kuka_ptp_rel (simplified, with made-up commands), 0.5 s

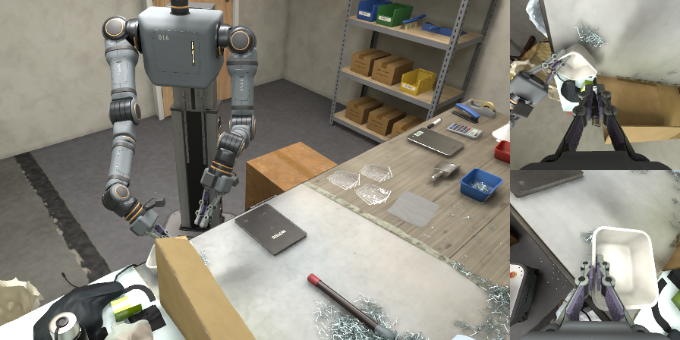R joints 40 -12 31 42 -63 75, 602 79 43, 12 74 -66, 98 0 18, 2. L joints 19 4 96 21 -83 -27, 616 174 172, 49 -29 -82, 50 87 0, 7. Torso joints 753. Camera 1468 377 930, -83 -6 -56, -9 100 3

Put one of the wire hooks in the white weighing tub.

R: PTP_REL {A1 4.27, A2 -0.01, A3 -8.64, A4 2.54, A5 2.95, A6 -2.75}
R: GRIP(0.4)
L: PTP_REL {A1 0.07, A2 -0.06, A3 -0.08, A4 -0.06, A5 0.00, A6 -0.02}
L: GRIP(0.0)
